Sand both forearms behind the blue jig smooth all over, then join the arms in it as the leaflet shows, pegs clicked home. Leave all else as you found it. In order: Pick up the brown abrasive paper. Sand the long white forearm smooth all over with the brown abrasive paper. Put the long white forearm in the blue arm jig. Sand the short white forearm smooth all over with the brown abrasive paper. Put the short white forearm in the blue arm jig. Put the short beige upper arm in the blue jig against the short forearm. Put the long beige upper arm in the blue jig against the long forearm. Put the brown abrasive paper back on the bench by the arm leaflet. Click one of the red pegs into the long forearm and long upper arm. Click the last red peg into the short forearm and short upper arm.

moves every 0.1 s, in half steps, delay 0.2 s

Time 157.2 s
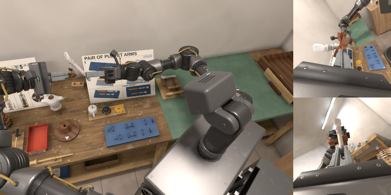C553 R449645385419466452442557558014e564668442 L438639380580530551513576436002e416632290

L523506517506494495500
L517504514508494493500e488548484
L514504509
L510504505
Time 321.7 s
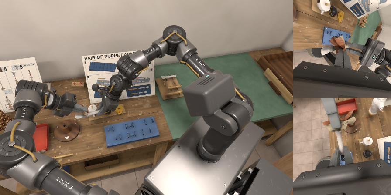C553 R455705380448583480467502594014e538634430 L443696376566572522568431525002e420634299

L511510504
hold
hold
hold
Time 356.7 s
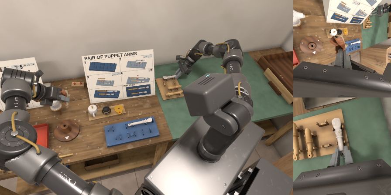C553 R566755491454588488474500597017e616658446 L422685383547581535588456484002e424623301

hold
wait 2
R493502498502500499500
R490504498503500495500
R490502498
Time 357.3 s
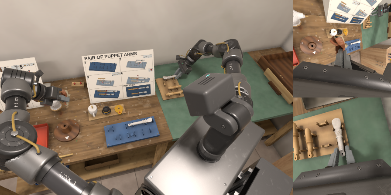C553 R565756491455588488474500597021e616658446 L422685383547581535588456484002e424623301

hold
hold
hold
R502500499500500500479
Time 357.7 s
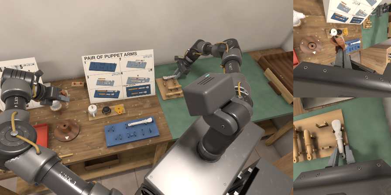C553 R564756491457589489474499597021e615658446 L422685383547581535588456484002e424623301

hold
hold
R500500500
hold
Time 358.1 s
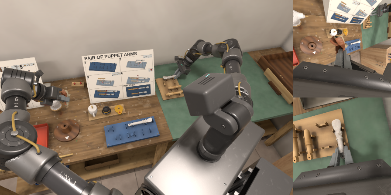C553 R564756491457589489474499597014e615658446 L422685383547581535588456484002e424623301

hold
R500488500 L501508492496496490500
R500474500 L498520480490494477500
R500448500 L497538463483488456500
R499426493 L496550453477486440500
R511416464 L495556446473482430500
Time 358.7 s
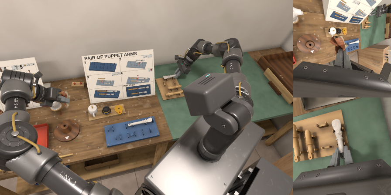C553 R564753491457589489474499597014e617655446 L422687380554578533584447489002e424627303

R522422422 L498554449473482430500
R543438370 L513548460478486442500
R554452331 L527540473484490458500
R552460314498498501500 L525522489493494477500
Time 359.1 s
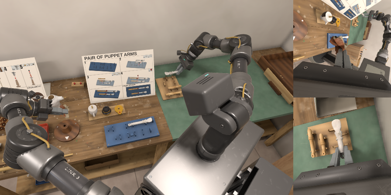C553 R567738481457590490474499597014e635648439 L421698371580552529552415509002e424644308

R533464319
R484466339496496501500 L500502500499500498500
R431466361
R372466387
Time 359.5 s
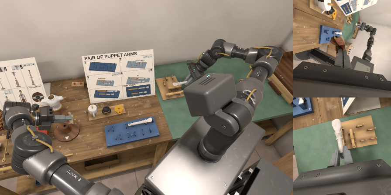C553 R575730447456589490474498596014e658653423 L425702369586542530539409515002e423648307

R336466404497498500500
R318466410497496500500e317448610
R313466411497496503500e287444593
R315466412e273444568
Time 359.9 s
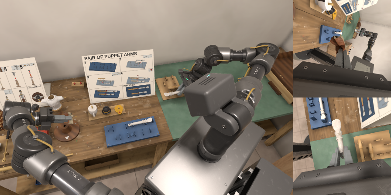C553 R551723425457589488472500596014e635646439 L425702369586542529539409515002e423648307

R315464410498498501500e262448541
R316464411498496501500e263452508
R313466411e274456482
R312466412e289464459
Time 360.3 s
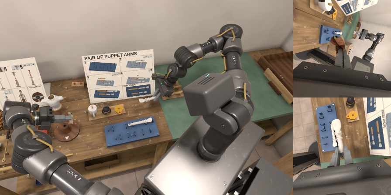C553 R515717409457589486470501595014e590636448 L425702369586542529539409515002e423648307

R313466411498498501500e303472439
R316464411e321476423
R326466416497498503500e344480413
R357472431498498504500e382488423
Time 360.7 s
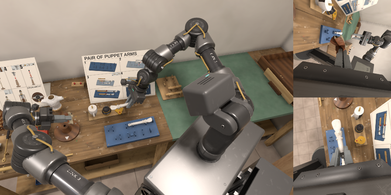C553 R479710392457589484468501595014e551629437 L425702369586542529539409515002e423648307

R401482454500498503500
R451490477
R482496492
hold
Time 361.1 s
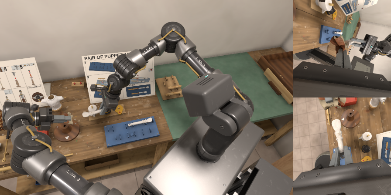C553 R454706380457589484467501594014e533627424 L425702368586542529539409515002e423648307

hold
hold
hold
hold
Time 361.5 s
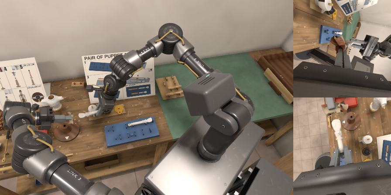C553 R453705379456588483467501594014e533627424 L425702369586542529539409515002e423648307

L512504505500500494500
L524508509502500490500
L530506511
L526498509
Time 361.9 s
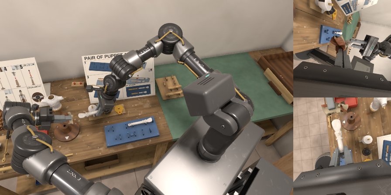C553 R453705379456588483467501594014e533627424 L426703369587540529538409515002e423650308

L521486506
L517478504
L514476504
L512480505
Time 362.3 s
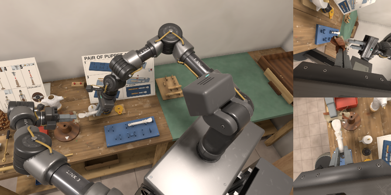C553 R453706379456588483467501594014e533627424 L431702371587538530535408514002e423649307

L508486503
hold
hold
hold
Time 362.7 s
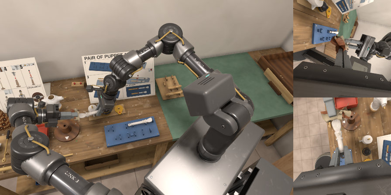C553 R453706379456588483467501594014e533627424 L433698372587538530536408514002e423647306

L502502499
L503502495
L505500493
L500500506
L497500518
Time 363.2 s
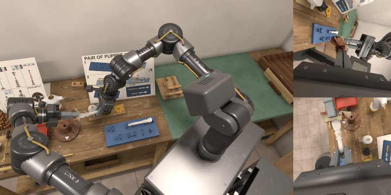C553 R453706379457588483467501594014e533627424 L433699371587538530536408514002e422647305

L504502505
L511500485
L503500492
L496498514
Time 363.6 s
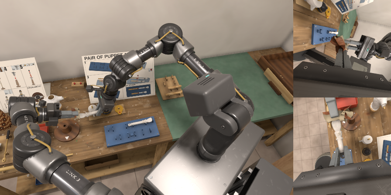C553 R454706380457589483467502594014e533627424 L433699372587538530536408514002e422648306

L501500507
L508500488
L505500493
L496500514
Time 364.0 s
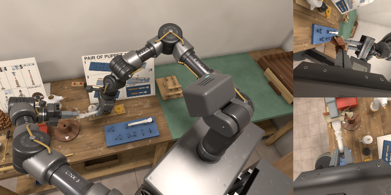C553 R453706380457589483467501594014e533627424 L434699372587538530536408514002e422648306

L500500506
L508500488
L505500496
L496500514
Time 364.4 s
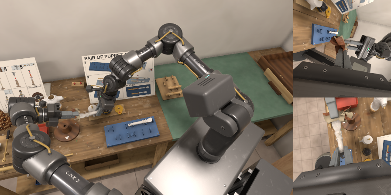C553 R453706379457589483467501594014e533627424 L434699372587538530536408514002e422648305

L501500507
L509500486
L505500496
L496498514
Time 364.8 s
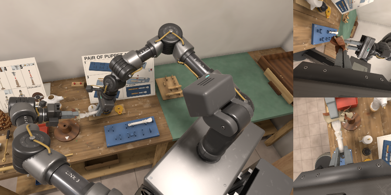C553 R453706380457589483467501594014e533627424 L434699372587538530536408514002e422648305

L501500507
L508500488
L505500496
L496498514502500499500
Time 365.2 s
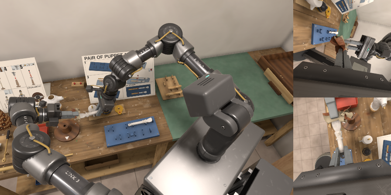C553 R454706380457589483467501594014e533627424 L434699372587538530536408514002e422648306

L501500507
L508500488
L503500495
L496498514
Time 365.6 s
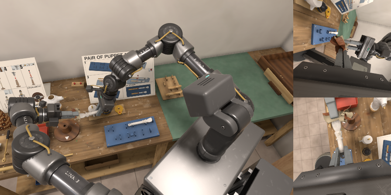C553 R454706380457589483467501594014e533627424 L434699372587538530535408514002e422648305

L501500507
L509500486
L503500495
L496500514
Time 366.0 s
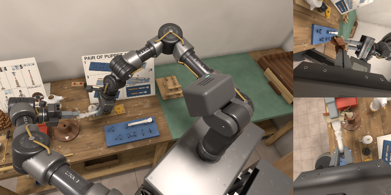C553 R453706380457589483467501594014e533627424 L434699372587538530535408514002e422648305

L501500507
L508500488
L505498496
L496500514
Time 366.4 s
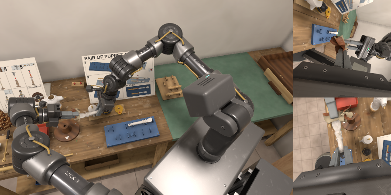C553 R453706380457589483467501594014e533627424 L434699372587538530535408514002e422648305

L500500506
L508500488
L505498496
L496500514
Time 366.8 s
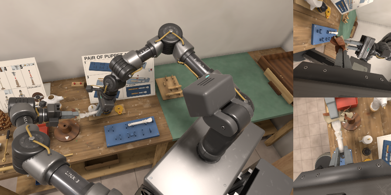C553 R453706380457589483467501594014e533627424 L434699372587538530535408514002e422648305

L500500506
L509500486
L505500496
L496500514
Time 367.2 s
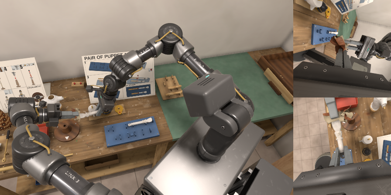C553 R453706380457589483467501594014e533627424 L434699372587538530535408514002e422648305

L501500507
L508500488
L505500496
L496498514
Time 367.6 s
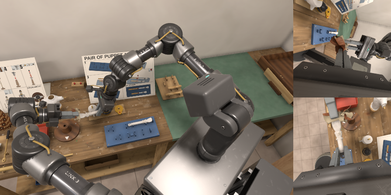C553 R454706380457589483467501594014e533627424 L434699372587538530535408514002e422648305

L500500506
L508500488
L505500496
L496498514
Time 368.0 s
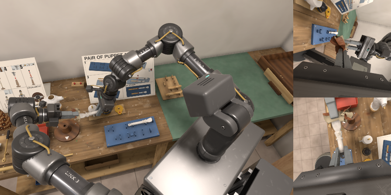C553 R453706380457589483467501594014e533627424 L434699372587538530535408514002e422648305

L501500507
L509500486
L507500486
L500498500
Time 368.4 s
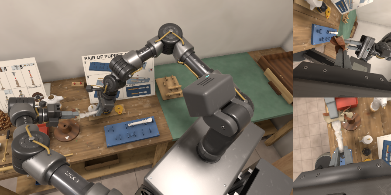C553 R454706380457589483467501594014e533627424 L434699372587538530535408514002e422648305

L498500510
hold
hold
hold
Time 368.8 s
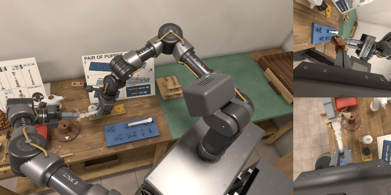C553 R453705379457589483467501594014e533627424 L434699371587538530535407514002e422648306

hold
L503500497
L506500495
L503500500
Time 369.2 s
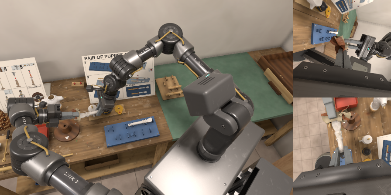C553 R453705379457589483467501594014e533627424 L434699372587538530535407514002e422648306

L498500515
L496500514
L506500492
hold
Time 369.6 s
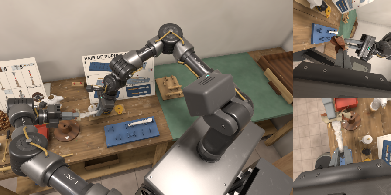C553 R453705379457589483467501594014e533627424 L433699373587538530535407514002e423648307

L500498506
L496500514
L505500496
L509500489
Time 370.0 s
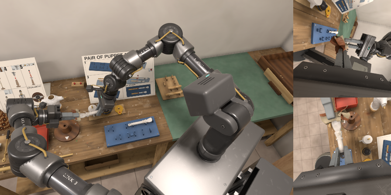C553 R453705379457589484467501594014e533627424 L433699372587538530535407514002e423648307

L499498508
L495500512
L505500493
L509500489
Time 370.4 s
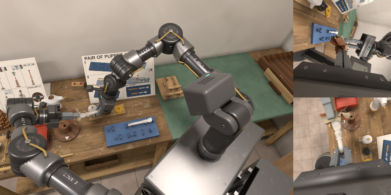C553 R453705379457589483467501594014e533627424 L433699372587538530535407514002e423648307

L499498508
L496500514
L506500495
hold
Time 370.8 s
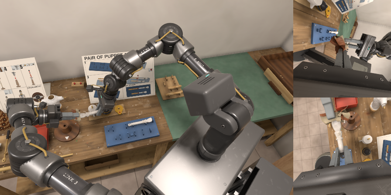C553 R453705379457589483467501594014e533627424 L433699372587538530535407514002e423648307

L498498507
L496500514
L506500495
L509500489
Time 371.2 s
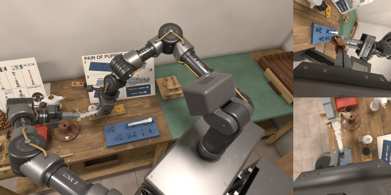C553 R453705379457589483467501594014e533627424 L433699372587538530535407514002e423648307

L498498507
L496500514
L506500495
L508500488
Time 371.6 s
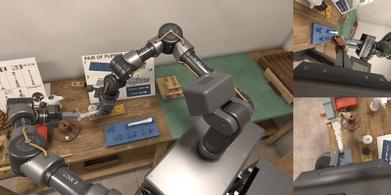C553 R453705379457589483467501594014e533627424 L433699372587538530535407514002e423648307

L498498507
L496500514
L506500495
L508500488
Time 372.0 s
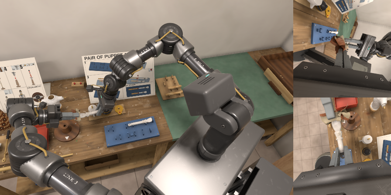C553 R453705379457589483467501594014e533627424 L433699372587538530535407514002e423648307

L500498506
hold
L506500495
L508500488
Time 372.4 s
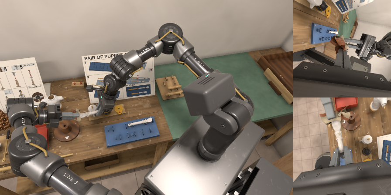C553 R453705379457589483467501594014e533627424 L433699372587538530535407514002e423648307

L498500507
L496500514
L506500495
L508500488
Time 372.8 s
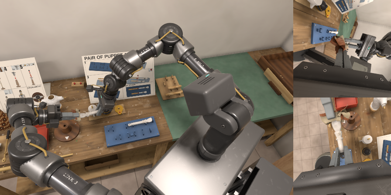C553 R453705379457589483467501594014e533627424 L433699372587538530535407514002e423648307

L498498507
L496500514
L506500495
hold
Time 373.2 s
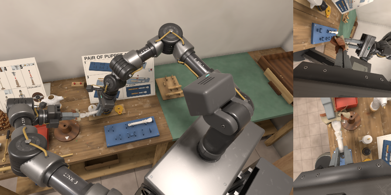C553 R453705379457589483467501594014e533627424 L433699372587538530535407514002e423648307

L499498508
L496498514
L506500495
L508500488
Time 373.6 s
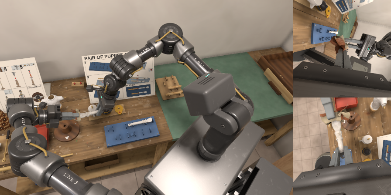C553 R453705379457589483467501594014e533627424 L433699372587538530535407514002e423648308

L498500507
L496500514
L506500495
L510498484
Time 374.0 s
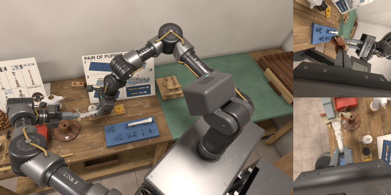C553 R453705379457589483467501594014e533627424 L433699372587538530535407514002e423648308

L505498493
L500500506
L501500510
hold
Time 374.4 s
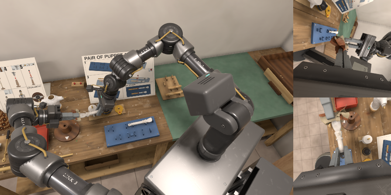C553 R453705379457589483467501594014e533627424 L434699371587538531535407514002e422648306

L503500503
hold
hold
hold
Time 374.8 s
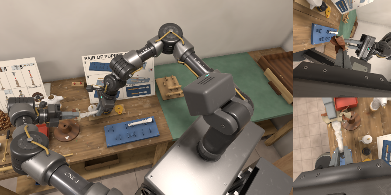C553 R454706380457589483467501594014e533627424 L434699372587538530535408514002e423648306

L494498500
L487496498
L480502499
L476512503498500501500
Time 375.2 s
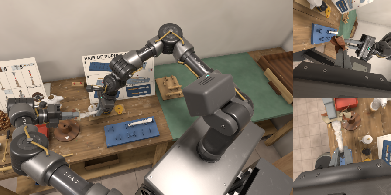C553 R453705379456588483467501594014e533627424 L433699372587538530535407514002e423648306

L473520508497500508500
L473514515495500515500
L494480527491500526500
L519448534489500533500
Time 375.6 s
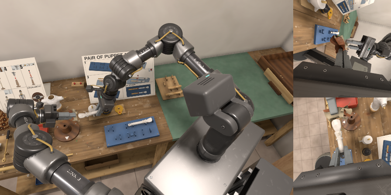C553 R453706379456588483467501594014e533627424 L428701372586541530538409515002e425648310

L536448538488500535500
L537474537488502532500
L533496532491502524500e513474512
L528502526495500515500e500486497
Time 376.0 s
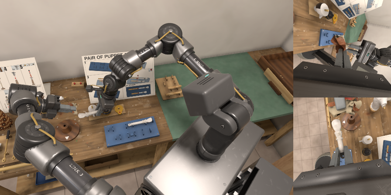C553 R453705379456588483467501594014e533627424 L432694379576560526556420521002e429637314

L516502512
hold
hold
hold
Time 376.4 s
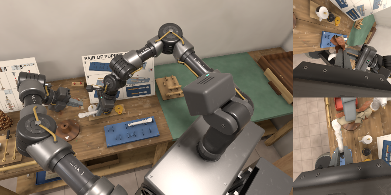C553 R453706379456588483467501594014e533627424 L436694383570567524563426524002e429635314

hold
hold
hold
L515498490e482502473
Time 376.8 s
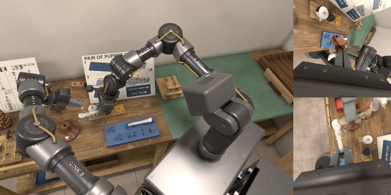C553 R453706379456588483467501594014e533627424 L436694383570567524563426524002e429635314

L530496479500502497500e461506449
L539498471502502496500e453518435
L537502470502500496500e460534442
L533508479e470534457
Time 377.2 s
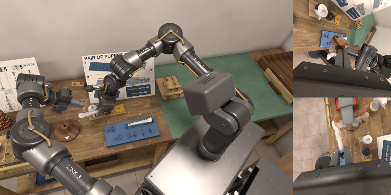C553 R453706380456588483467501594014e533627424 L440694381571566523562425523002e424636306

L529512491502500499500
L524514500
L518514503
L508508503
